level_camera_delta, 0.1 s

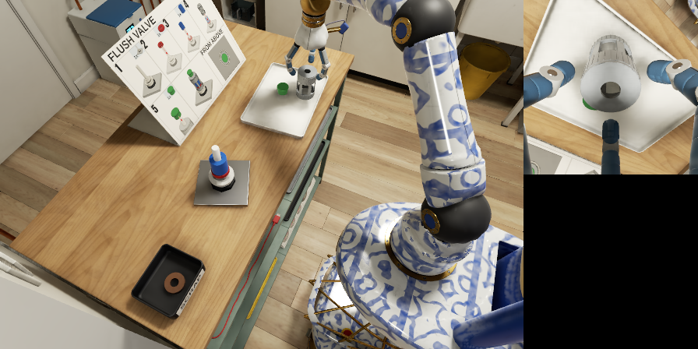R 120 657 798, 0 100 0, -29 0 -96, 72, tips 0 -43 146, 38 22 147, -38 22 147. Base. Camera 761, -2 84 54, 100 3 0

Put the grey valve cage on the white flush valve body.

R500517500500500500491t500505500i496497500m505497500 B500500500
